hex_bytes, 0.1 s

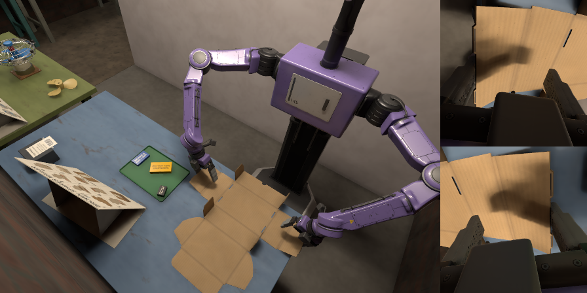R -41 978 644, 28 93 -23, -74 36 57, 93. L 312 974 373, -28 93 22, -74 -36 57, 94. Base. Camera 1017, 2 77 64, 100 -2 0

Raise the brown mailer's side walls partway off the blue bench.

8017887DE73180A7FC26A8008747DF8CA7FA7FD209800800800
